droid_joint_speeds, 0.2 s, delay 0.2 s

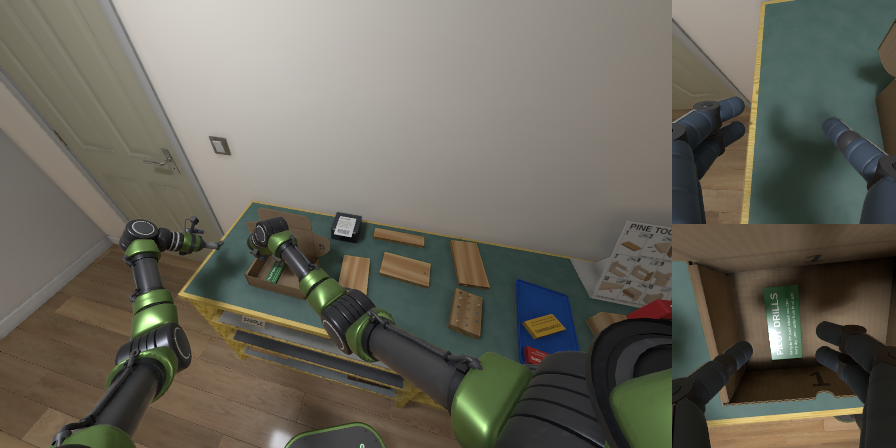R joints -31 43 53 17 -59 137, 688 149 102, 16 -8 -98, -41 -91 1, 53, tips 0 -35 145, 12 35 146, -12 34 146. L joints 23 38 65 49 -100 30, 765 361 170, 70 -17 -69, -43 -88 -22, 65, tips 0 42 145, 12 -41 146, -12 -41 147. Torso joints 682. Base. Camera 116 -10 840, 70 -11 -71, -15 -99 0

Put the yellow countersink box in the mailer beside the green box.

[0.01, -0.01, 0.01, 0.00, -0.01, -0.01, 0.58, 0.000, 0.000, 0.000, 0.000, 0.000, 0.000, 0.000, 0.000, 0.000, 0.00, 0.00, 0.00, 0.00, 0.00, 0.00, 0.48, 0.000, 0.000, 0.000, 0.000, 0.000, 0.000, 0.000, 0.000, 0.000, 0.000, 0.000, 0.000, 0.00]
